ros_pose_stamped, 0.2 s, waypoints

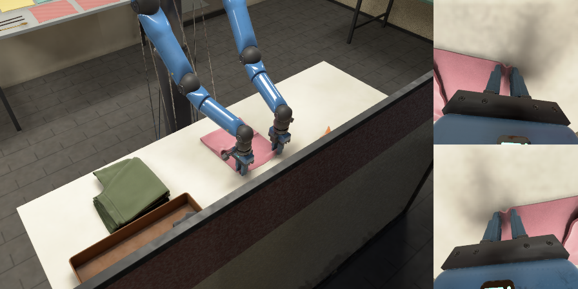R 576 -117 15, -2 0 -100, -100 0 2, 24. L 583 102 15, -2 0 -100, 100 0 -2, 23. Base. Camera 1376 -902 1246, -56 45 -69, 63 78 0
right_pose: {position: {x: 0.5758, y: -0.1168, z: 0.0155}, orientation: {x: 0.708, y: -0.706, z: -0.010, w: 0.007}}
right_gripper: {position: 0.0236}
left_pose: {position: {x: 0.5834, y: 0.1024, z: 0.0153}, orientation: {x: -0.706, y: -0.708, z: 0.007, w: 0.009}}
left_gripper: {position: 0.0234}
base: {forward: 0.0000, left: 0.0000, turn_left: 0.000}

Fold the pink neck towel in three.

right_pose: {position: {x: 0.5732, y: -0.1170, z: 0.0141}, orientation: {x: 0.708, y: -0.706, z: -0.009, w: 0.012}}
right_gripper: {position: 0.0196}
left_pose: {position: {x: 0.5793, y: 0.1033, z: 0.0129}, orientation: {x: -0.706, y: -0.708, z: 0.012, w: 0.013}}
left_gripper: {position: 0.0194}
base: {forward: 0.0001, left: 0.0000, turn_left: 0.000}
